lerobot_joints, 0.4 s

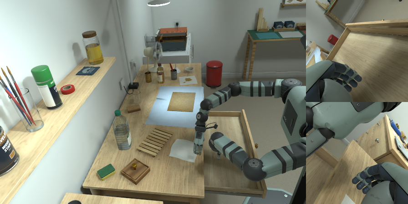R joints 82 19 89 66 52 -13 -119, 559 -8 855, 0 0 -100, 20 98 0, 44, tips 12 11 104, 18 68 106, 4 68 105, -10 69 103. L joints 77 27 96 88 61 -13 -131, 449 14 852, 0 0 -100, 20 98 0, 45, tips 13 -11 104, 18 -68 105, 4 -68 106, -10 -68 102. Torso joints 728. Base. Camera 554 978 1858, 21 -81 -54, -98 -19 -10
{"right_j1.pos": 82.0, "right_j2.pos": 19.0, "right_j3.pos": 89.5, "right_j4.pos": 66.3, "right_j5.pos": 51.8, "right_j6.pos": -13.3, "right_j7.pos": -119.1, "right_grip.pos": 55, "right_thumb_x.pos": 12.5, "right_thumb_y.pos": 11.0, "right_thumb_z.pos": 104.0, "right_index_x.pos": 17.8, "right_index_y.pos": 68.0, "right_index_z.pos": 105.6, "right_middle_x.pos": 3.6, "right_middle_y.pos": 67.6, "right_middle_z.pos": 105.3, "right_ring_x.pos": -10.2, "right_ring_y.pos": 68.8, "right_ring_z.pos": 102.6, "left_j1.pos": 76.9, "left_j2.pos": 27.2, "left_j3.pos": 95.5, "left_j4.pos": 88.4, "left_j5.pos": 61.3, "left_j6.pos": -13.2, "left_j7.pos": -130.8, "left_grip.pos": 56, "left_thumb_x.pos": 12.9, "left_thumb_y.pos": -10.7, "left_thumb_z.pos": 104.3, "left_index_x.pos": 17.9, "left_index_y.pos": -68.2, "left_index_z.pos": 105.1, "left_middle_x.pos": 3.6, "left_middle_y.pos": -68.0, "left_middle_z.pos": 105.6, "left_ring_x.pos": -10.3, "left_ring_y.pos": -68.1, "left_ring_z.pos": 102.3, "t1.pos": 728.4, "forward.pos": 0.0, "left.pos": 0.0, "turn_left.pos": 0.0}

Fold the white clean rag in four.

{"right_j1.pos": 81.9, "right_j2.pos": 18.4, "right_j3.pos": 89.1, "right_j4.pos": 64.7, "right_j5.pos": 51.7, "right_j6.pos": -14.2, "right_j7.pos": -119.8, "right_grip.pos": 55, "right_thumb_x.pos": 12.4, "right_thumb_y.pos": 10.6, "right_thumb_z.pos": 104.2, "right_index_x.pos": 18.1, "right_index_y.pos": 68.6, "right_index_z.pos": 105.6, "right_middle_x.pos": 3.6, "right_middle_y.pos": 67.9, "right_middle_z.pos": 105.3, "right_ring_x.pos": -10.3, "right_ring_y.pos": 68.9, "right_ring_z.pos": 102.5, "left_j1.pos": 77.0, "left_j2.pos": 26.5, "left_j3.pos": 95.2, "left_j4.pos": 86.9, "left_j5.pos": 61.4, "left_j6.pos": -13.8, "left_j7.pos": -131.3, "left_grip.pos": 55, "left_thumb_x.pos": 12.9, "left_thumb_y.pos": -10.2, "left_thumb_z.pos": 104.3, "left_index_x.pos": 17.9, "left_index_y.pos": -68.0, "left_index_z.pos": 105.1, "left_middle_x.pos": 3.6, "left_middle_y.pos": -68.6, "left_middle_z.pos": 105.5, "left_ring_x.pos": -10.3, "left_ring_y.pos": -68.3, "left_ring_z.pos": 102.3, "t1.pos": 728.4, "forward.pos": 14.9, "left.pos": -6.1, "turn_left.pos": -0.2}
